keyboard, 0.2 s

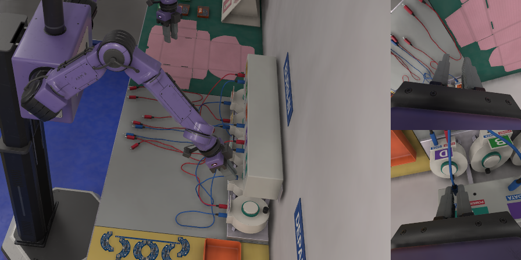R 235 1316 1162, 57 82 -4, 7 0 100, 11. L 22 1297 1845, 12 98 -12, 69 0 72, 27. Base. Camera 2329, 6 70 71, 100 -9 0

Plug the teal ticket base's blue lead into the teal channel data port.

R> d7 s1 x11
